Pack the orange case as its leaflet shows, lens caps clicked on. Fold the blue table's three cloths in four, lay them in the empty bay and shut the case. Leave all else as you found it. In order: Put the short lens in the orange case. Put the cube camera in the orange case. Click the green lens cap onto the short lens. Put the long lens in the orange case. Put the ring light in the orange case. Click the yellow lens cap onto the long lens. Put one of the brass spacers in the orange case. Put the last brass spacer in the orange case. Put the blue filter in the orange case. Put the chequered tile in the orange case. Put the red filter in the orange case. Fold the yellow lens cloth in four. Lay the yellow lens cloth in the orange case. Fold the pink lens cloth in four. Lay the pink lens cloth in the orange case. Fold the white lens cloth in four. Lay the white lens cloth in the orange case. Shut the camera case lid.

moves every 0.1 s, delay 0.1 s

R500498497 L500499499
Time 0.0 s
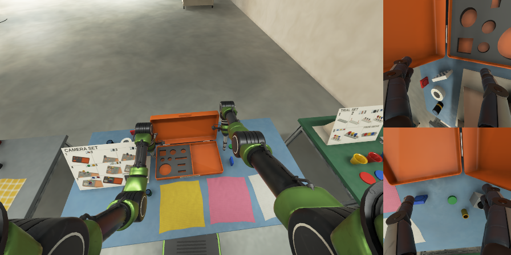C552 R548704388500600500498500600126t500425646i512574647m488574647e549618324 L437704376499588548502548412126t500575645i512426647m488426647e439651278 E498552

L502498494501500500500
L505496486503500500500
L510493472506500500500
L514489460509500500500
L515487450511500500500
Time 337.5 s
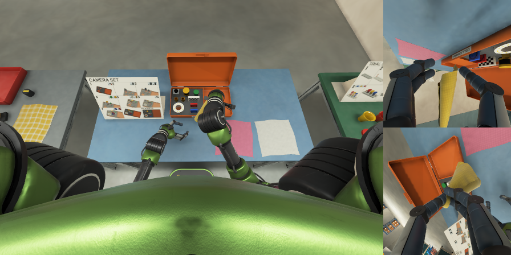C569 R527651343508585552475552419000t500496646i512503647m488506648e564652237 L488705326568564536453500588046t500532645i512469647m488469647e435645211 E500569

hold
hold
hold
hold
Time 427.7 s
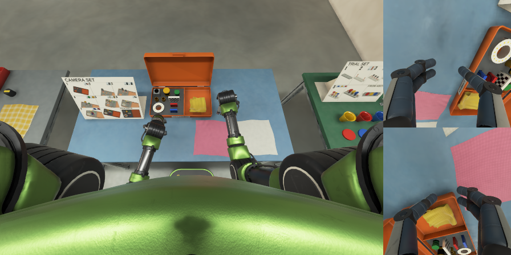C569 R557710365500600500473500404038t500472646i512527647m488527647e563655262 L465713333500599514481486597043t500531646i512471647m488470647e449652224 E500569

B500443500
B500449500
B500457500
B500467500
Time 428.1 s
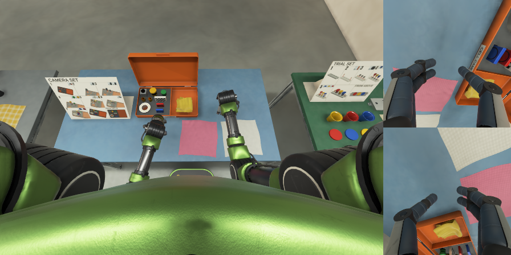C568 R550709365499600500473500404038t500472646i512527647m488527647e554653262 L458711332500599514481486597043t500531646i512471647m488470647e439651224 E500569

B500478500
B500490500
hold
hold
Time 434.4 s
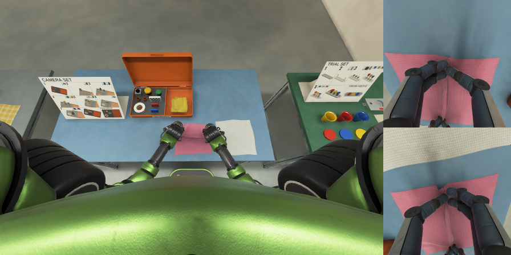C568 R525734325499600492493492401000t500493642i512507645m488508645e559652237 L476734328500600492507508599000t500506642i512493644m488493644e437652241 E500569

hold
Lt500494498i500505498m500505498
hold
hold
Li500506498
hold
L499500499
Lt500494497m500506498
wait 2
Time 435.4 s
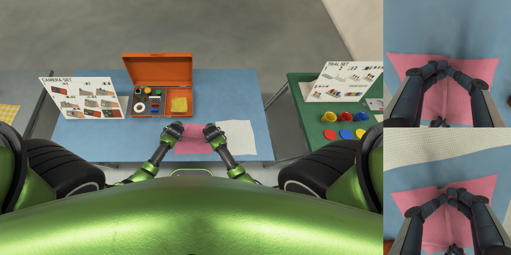C568 R525734325499600492493491401000t500493643i512507645m488508645e559652237 L475734328500600492507508599000t500505643i512493645m488493645e437652241 E500569

hold
Lt500497499i500503499m500503499
Lt500504502i500497501m500497501
L500499499501500500500t500509503i500494502m500494502
L500499499502500500500t500510503i500492502m500492502
Lt500512502i500493501m500493501
L499501499502500500500t500511502
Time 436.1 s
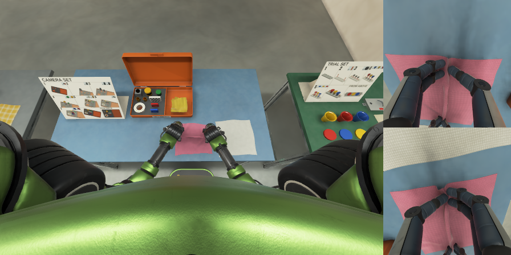C568 R525734325499600492493491401000t500493643i512507645m488507645e559652237 L475734328500600493507507599007t500512645i512487647m488487647e437652241 E500569

R500501500 L499501499502500500500t500512501i500495500m500495500
L500502499502500500500t500511501m500496500
L500502500t500512501i500495500m500495500
L500502500501500500500t500511501i500495500m500495500
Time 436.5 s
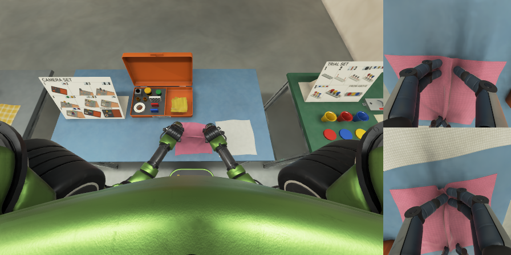C568 R525734325499600492493491401000t500493643i512507645m488507645e559652237 L475733328500600495507505600025t500523645i512481647m488481647e436652240 E500569

L500502500501500500500t500511501i500495500m500495500
Lt500510500i500494500m500494500
L500502499t500508500
Lt500508500i500494500m500494500
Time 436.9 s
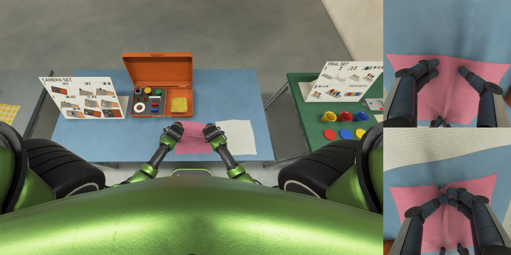C568 R525734325499600492493491401000t500493643i512507645m488507645e559652237 L475733328500600497507503600039t500532645i512476647m488476647e436652240 E500569

L500502499500500500500i500496500m500496500
Lt500504501
Lt500501501
Lt500499501
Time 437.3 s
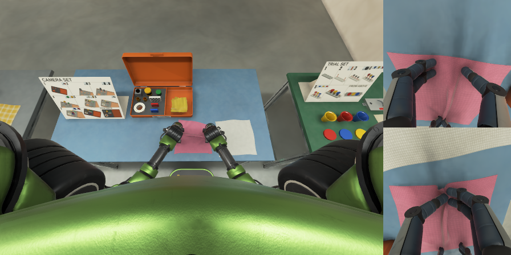C568 R525734325499600492493491401000t500493643i512507645m488507645e559652237 L475733328500600497507503600047t500536645i512471647m488471647e436652239 E500569

Lt500498501
Lt500497501
Lt500497501
Lt500496500
Lt500496500
L499502498t500496500
hold
Lt500497500
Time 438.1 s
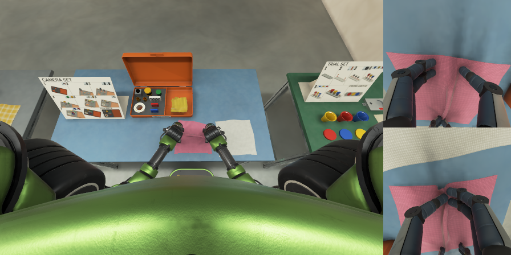C568 R525734325499600492493491401000t500494643i512507645m488508645e559652237 L475733328500600498507502600043t500531646i512471647m488471647e435652239 E500569

hold
L500502499500500500500
L500502499501500500500
L500502498503500500500t500498500i500501500m500501500
Li500502500m500502500
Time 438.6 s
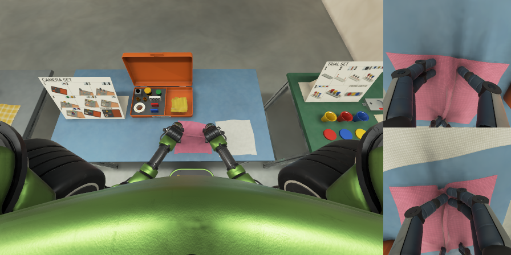C568 R525734325499600491493491401000t500494643i512507645m488508645e559652237 L475733328500600498508502600041t500529646i512471647m488471647e435652239 E500569

hold
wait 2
Lt500498500
Lt500495498i500503499m500504499
Lt500491498i500506499m500507499
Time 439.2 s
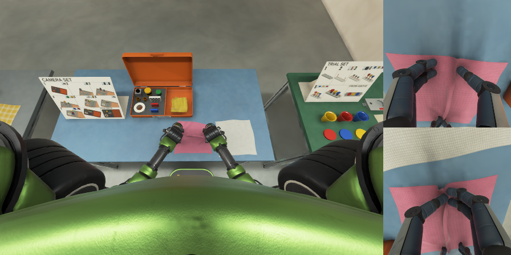C568 R525734325499600492493491401000t500494643i512507645m488507645e559652237 L475734328500600500508500600038t500527646i512473647m488473647e435652238 E500569

Lt500491497i500508498m500508498
Lt500492498i500507499m500507499
Lt500493499i500506499m500506499
Lt500498500i500503500m500503500
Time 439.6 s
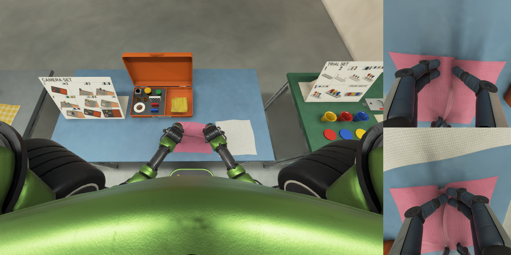C568 R525734325499600491493491401000t500494643i512507645m488507645e559652237 L475734328500600500507500600020t500517643i512480645m488480645e435652238 E500569

Ri500494498m500494498 Lt500498500i500503500m500503500
Lt500500501m500501501
Lt500499500i500502500m500502500
Rt500507498 Lt500499500
Rt500507497 Lt500500501i500500501
Rm500493497 Lt500501501m500499500
Ri500493497 Lt500502501i500499501m500498501
hold
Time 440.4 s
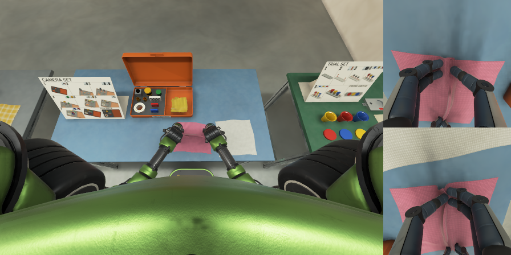C568 R525734325499600492493491401000t500494643i512507645m488507645e559652237 L475734328500600500508500600014t500515644i512484645m488484646e435652238 E500569

hold
Lt500499500i500501500m500501500
L500500500499500500500t500497499i500502499m500503499
Lt500493498i500505499m500506499
Lt500490497i500507498m500507498
L500500500499500500500t500492497i500507498m500506498
Lt500494498i500506499m500506499
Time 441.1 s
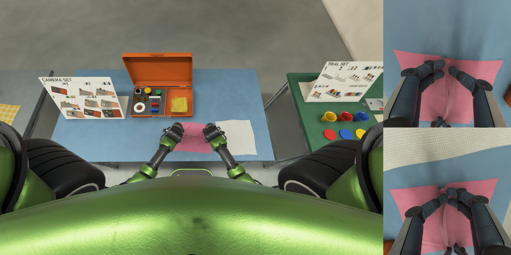C568 R525734325499600492493491401000t500494643i512507645m488507645e559652237 L475734328500600499508501600004t500509642i512488645m488489645e435652239 E500569

L500500500498500500500t500496499m500504499
Li500504499m500504499
Lt500496499i500504499m500504499
hold
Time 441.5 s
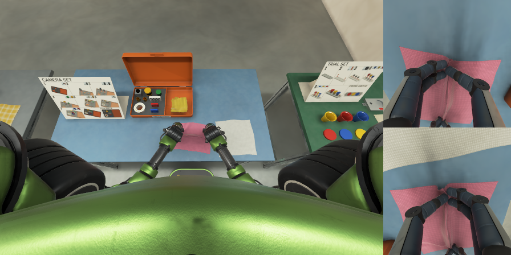C568 R525734325499600492493491401000t500494643i512507645m488507645e559652237 L475734328500600498508502600000t500505642i512492644m488493644e436652239 E500569

Lt500495499i500505499
L500500500t500495498m500505498
hold
Lt500494498i500506498
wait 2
Lm500506498
R500500499 L499500500
R500498499502500499500 L499497500
R500495499503500499500 L499495500501500500500t500494497
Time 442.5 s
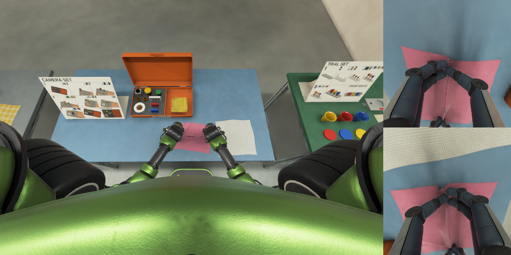C568 R525734325499600492493491401000t500494643i512507645m488507645e559652237 L475734329500600497508503600000t500504643i512492645m488493645e436652240 E500569

R500493499504500499500 L499492499502500500500
R500491499504500500500 L499491499503500500500i500507498m500506498
R501489499505500500500i500494498 L500489499503500500500
R501487499505500500500 L500487500503500500500
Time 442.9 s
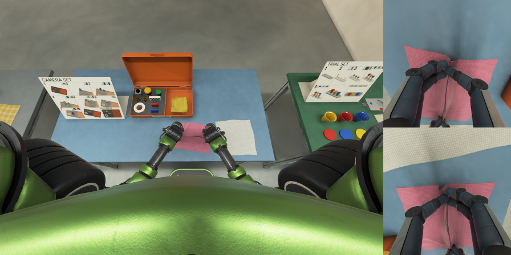C568 R525732325499600495493495400000t500494643i512506645m488506645e560651235 L475732328500600499508501600000t500505643i512493645m488493645e435652238 E500569

R501485500506500500500 L500485500504500500500t500493497m500507498
R501483502507500499500 L499482501504500500500
R501481502507500499500 L499480501505500500500
R501478503507500499500 L499477503505500500500t500492497i500507497
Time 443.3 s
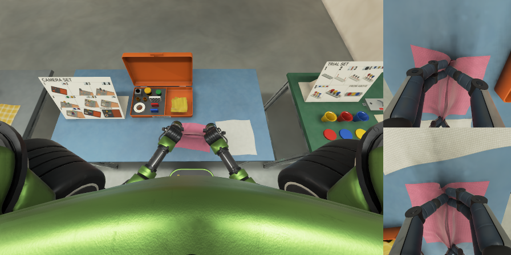C568 R525727325500600503493503400000t500494643i512506645m488506645e562651232 L475726329500600504507496600000t500505643i512493646m488494645e433651236 E500569

R500474506507500500500 L500474505506500500500m500507497
R501471509507500500500 L501471509506500499500
R501469512507500499500 L501468512507500499500t500492496
R502468515507501499500 L501468516507500499500
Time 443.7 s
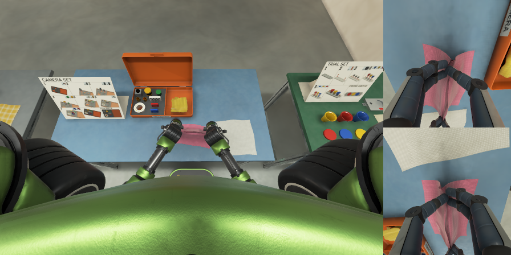C568 R525719328500600509493509401000t500494643i512506645m488506645e563650230 L475719331501600509508491599000t500505643i512493646m488494646e432651234 E500569

R502470518507500499500 L501470518507499500500
R502474519506500500500 L501475518507499500500
R501479518506500500500 L501479518506500500500
R501483518506500499500 L501483518506500500500
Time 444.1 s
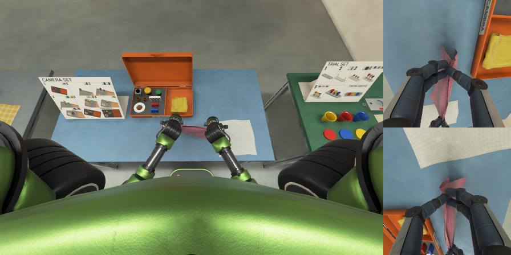C568 R526710334500599517493517402000t500494643i512506645m488506645e562650230 L476709338501598517507483598000t500505643i512493646m488494646e433651235 E500569

R501486517506500499500 L501486517506500500500
R501488516505500499500 L501488516505500500500
R501490515505500500500 L501490515505500499500
R501492514504500500500 L501492514504500499500
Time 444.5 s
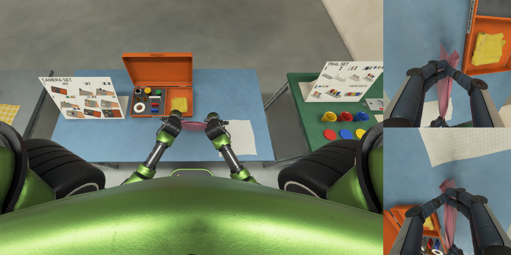C568 R526706340501597523493523403000t500494643i512506645m488506645e561651232 L476705343501597523507477597000t500505643i512493646m488494646e434652237 E500569

R501494513504500500500 L500494513504500500500
R501496511 L500496512503500500500t500492496
R501497510503500500500 L500497511503500500500
R501497508 L501497508
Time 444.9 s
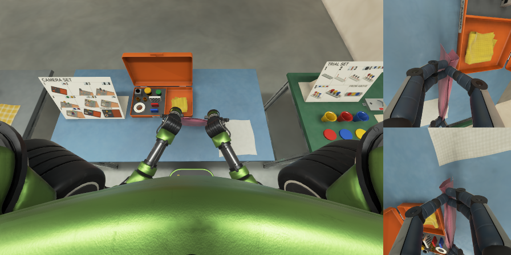C568 R526704343501597526493526404000t500494643i512506645m488506645e560651233 L476704347501597526507474596000t500505643i512493646m488494646e435652238 E500569

R501498505 L500498504502500500500
hold
hold
hold
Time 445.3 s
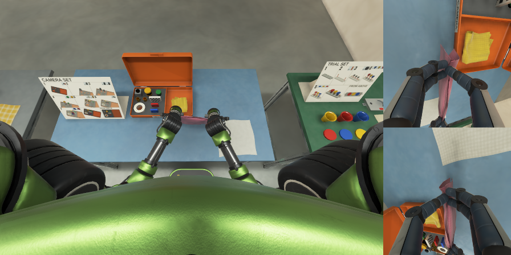C568 R526704345501596527493527404000t500494643i512506645m488506645e559651234 L476703349502596528507472596000t500505643i512493646m488494646e436652239 E500569

Li500508497
hold
hold
hold
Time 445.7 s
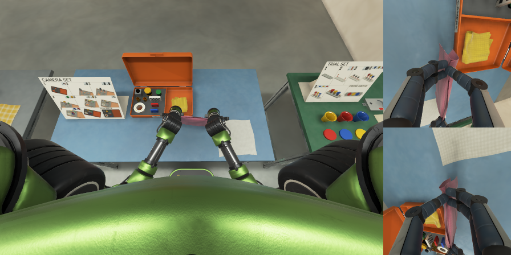C568 R527704345501596527493527404000t500494643i512506645m488506645e559651234 L476703349502596528507472596000t500505643i512493646m488494646e436652239 E500569

hold
hold
hold
hold
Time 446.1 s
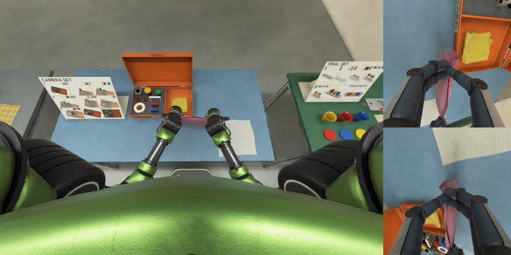C568 R526704345501596527493527404000t500494643i512506645m488506645e559651234 L476703349502596528507472596000t500505643i512493646m488494646e436652239 E500569

hold
hold
hold
hold
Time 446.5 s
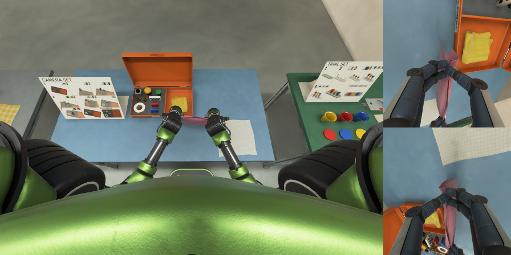C568 R527704345501596527493527404000t500494643i512506645m488506645e559651234 L476704349502596528507472596000t500505643i512493646m488494646e436652239 E500569

hold
R500503499502500499500 L500503499501500500500
R500506498503500499500 L500506498502500500500
R500509497504500499500 L500509497503500500500
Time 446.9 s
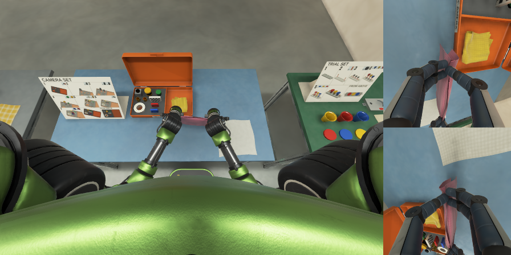C568 R527704345501596528494528404000t500494643i512506645m488506645e560651234 L476704349502596528507472596000t500505643i512493646m488494646e436652239 E500569

R500510496504500500500 L500510496504500499500
R500510495505500500500 L500511495505500499500
R499511494505500500500 L499510494505500499500
R499510491505500500500 L499510492505500500500
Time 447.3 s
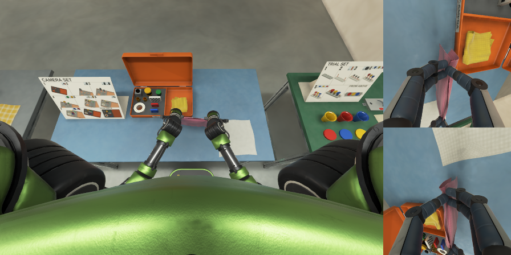C568 R526708344502595533494533406000t500494643i512506645m488506645e561651232 L476708348502594533507467594000t500505643i512493646m488494646e434652237 E500569

R499510488505500500500 L499509489505500500500
R499509485505500500500 L499509485505500500500
R499509482505500499500 L499509482505500500500
R499508481505500499500 L499508481505500499500
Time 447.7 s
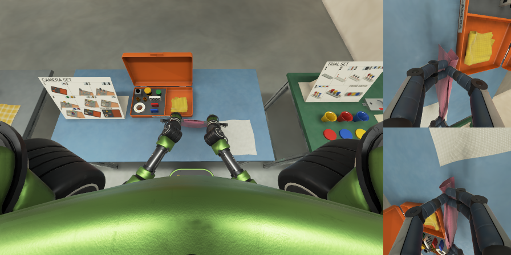C568 R526711341502593537494537407000t500494643i512506645m488506645e563650230 L476710345502593537507463593000t500505643i512493646m488494646e433651234 E500569

R499507481504500500500 L498508481504500500500
R499507482504500500500 L499507482504500499500
R499508483 L498508483503500500500
R500509484503500500500 L499508484503500500500
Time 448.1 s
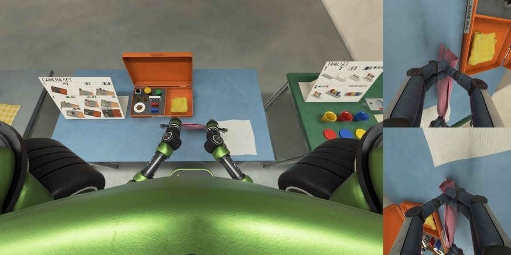C568 R526713336502591541494541409000t500494643i512506645m488506645e567649227 L476713340503591541506459591000t500505643i512493646m488494646e429650230 E500569

R500509485 L498509484
R500510485 L499510485502500500500
R499510486501500500500 L499511486
R499508490 L499508490
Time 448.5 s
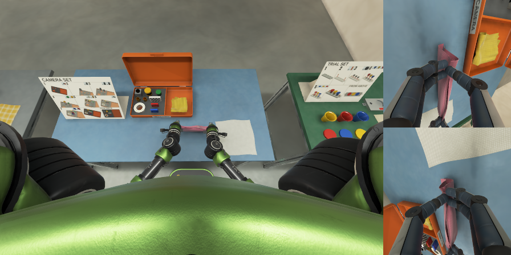C568 R526717331502590543494543410000t500494643i512506645m488506645e571647225 L475716334503590544506456590000t500505643i512493646m488494646e425648227 E500569

Rt500507497 L499504494
hold
hold
Rm500494498
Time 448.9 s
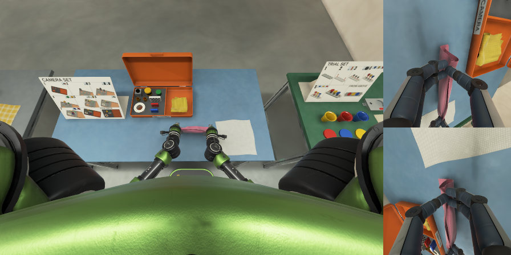C568 R525718330502590544494544410000t500494643i512506645m488506645e572647225 L475717333503590544506456590000t500505643i512493646m488494646e424648227 E500569

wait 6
R500503496 L500503496
R499506493501500500500 L500506492501500500500
R499509489 L499509489
R499510487 L499511487
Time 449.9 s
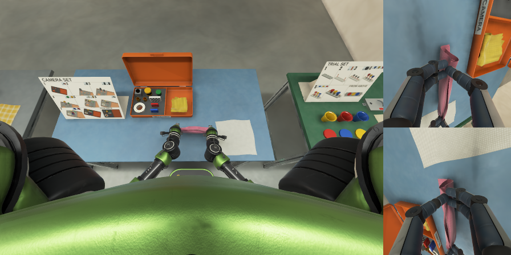C568 R525719328502590544494544410000t500494643i512506645m488506645e573647225 L475718332503590544506456590000t500505643i512493646m488494646e423648227 E500569

R499511486501500500500 L499512486
R499513485 L499513485501500500500
R499513484501500499500 L499513484
R499513484 L498513483
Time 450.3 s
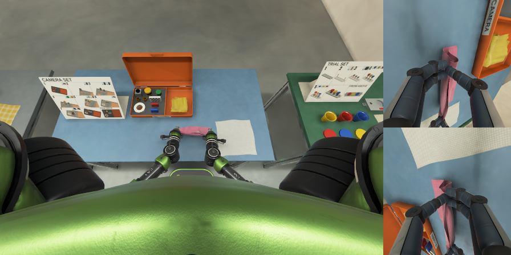C568 R525723324502589545494545411000t500494643i512506645m488506645e576646225 L475722327503589545506455589000t500505643i512493646m488494646e420647226 E500569

R499513483501500500500 L498513483501500500500
R499513484 L499512484
R499512484501501500500 L499512485501500499500
R499511486 L499511486
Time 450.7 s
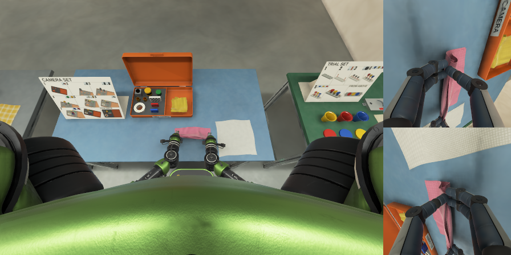C568 R524727319503589546494546411000t500494643i512506645m488506645e579646227 L475726322503589546506454589000t500505643i512493646m488494646e417646227 E500569

R500510487501500500500 L498510487501500500500
R500509488501500500500 L499509488501500500500
L499506491
R500503495
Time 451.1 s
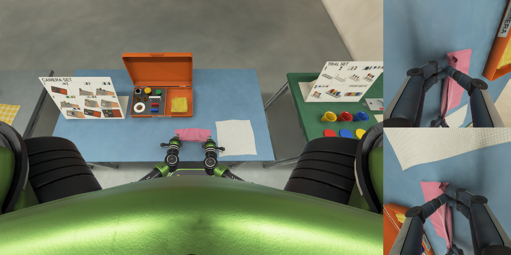C568 R524730315503588547494547412000t500494643i512506645m488506645e581646229 L474729319503588547506453588000t500505643i512493646m488494646e415646228 E500569

hold
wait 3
Rt500506498i500495498m500495498 Lt500493497i500506497m500506497
Rt500501500i500500499m500500499 Lt500500499i500501499m500501499
Rt500494502i500505501m500505501 Lt500507501i500496500m500495500
